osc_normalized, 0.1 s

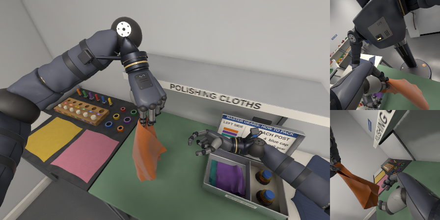R 438 -114 244, -42 89 -16, 91 42 0, 35, tips 15 21 124, 24 72 125, 6 72 125, -10 40 66, -21 39 59. L 408 54 422, 0 0 -100, 88 48 1, 0, tips 14 -42 126, 24 -49 125, 7 -49 126, -10 -43 56, -22 -41 51. Head 0 43. Camera 133 0 720, 73 0 -68, 0 -100 0

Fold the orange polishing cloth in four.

[0.006, 0.032, 0.012, 0.001, 0.001, 0.019, 0.26, 0.000, 0.000, 0.000, 0.000, 0.000, 0.000, 0.000, 0.000, 0.000, 0.000, 0.000, 0.000, 0.000, 0.000, 0.000, 0.000, 0.000, 0.000, 0.000, 0.000, -0.060, 0.99, 0.000, 0.000, 0.000, 0.000, 0.000, 0.000, 0.000, 0.000, 0.000, 0.000, 0.000, 0.000, 0.000, 0.000, 0.000, 0.000, 0.000]
